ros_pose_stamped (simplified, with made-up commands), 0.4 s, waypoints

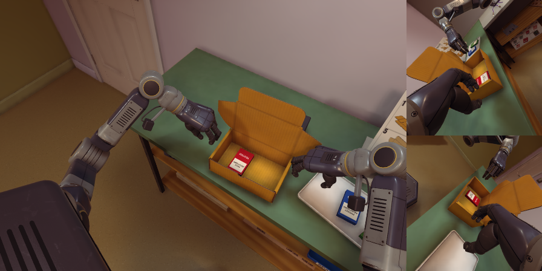R 582 -150 930, 14 1 -99, -8 100 0, 60, tips 15 9 125, 24 84 125, 6 84 125, -10 40 66, -22 39 60. L 523 168 926, 20 -14 -97, -19 97 -17, 24, tips 15 -27 125, 24 -66 125, 6 -66 125, -10 -40 66, -21 -39 60. Base. Camera 140 -143 1598, 46 39 -80, 61 -79 -3
right_pose: {position: {x: 0.5817, y: -0.1496, z: 0.9303}, orientation: {x: -0.038, y: 0.997, z: 0.005, w: 0.073}}
right_gripper: {position: 0.0603}
right_thumb: {thumb_x: 0.0153, thumb_y: 0.0089, thumb_z: 0.1247}
right_index: {index_x: 0.0235, index_y: 0.0840, index_z: 0.1253}
right_middle: {middle_x: 0.0060, middle_y: 0.0843, middle_z: 0.1254}
right_ring: {ring_x: -0.0097, ring_y: 0.0404, ring_z: 0.0659}
right_little: {little_x: -0.0216, little_y: 0.0388, little_z: 0.0597}
left_pose: {position: {x: 0.5234, y: 0.1678, z: 0.9263}, orientation: {x: -0.105, y: 0.987, z: -0.079, w: 0.094}}
left_gripper: {position: 0.0238}
left_thumb: {thumb_x: 0.0150, thumb_y: -0.0273, thumb_z: 0.1246}
left_index: {index_x: 0.0240, index_y: -0.0660, index_z: 0.1252}
left_middle: {middle_x: 0.0064, middle_y: -0.0663, middle_z: 0.1254}
left_ring: {ring_x: -0.0099, ring_y: -0.0402, ring_z: 0.0664}
left_little: {little_x: -0.0211, little_y: -0.0388, little_z: 0.0597}
base: {forward: 0.0000, left: 0.0000, turn_left: 0.000}

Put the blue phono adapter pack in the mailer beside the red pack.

right_pose: {position: {x: 0.6282, y: -0.2848, z: 0.8920}, orientation: {x: -0.033, y: 0.997, z: 0.001, w: 0.070}}
right_gripper: {position: 0.0608}
right_thumb: {thumb_x: 0.0155, thumb_y: 0.0083, thumb_z: 0.1246}
right_index: {index_x: 0.0235, index_y: 0.0847, index_z: 0.1253}
right_middle: {middle_x: 0.0059, middle_y: 0.0844, middle_z: 0.1254}
right_ring: {ring_x: -0.0098, ring_y: 0.0404, ring_z: 0.0661}
right_little: {little_x: -0.0206, little_y: 0.0387, little_z: 0.0597}
left_pose: {position: {x: 0.5237, y: 0.1673, z: 0.9263}, orientation: {x: -0.105, y: 0.987, z: -0.078, w: 0.094}}
left_gripper: {position: 0.0239}
left_thumb: {thumb_x: 0.0154, thumb_y: -0.0270, thumb_z: 0.1248}
left_index: {index_x: 0.0242, index_y: -0.0661, index_z: 0.1253}
left_middle: {middle_x: 0.0063, middle_y: -0.0660, middle_z: 0.1257}
left_ring: {ring_x: -0.0100, ring_y: -0.0407, ring_z: 0.0658}
left_little: {little_x: -0.0211, little_y: -0.0389, little_z: 0.0594}
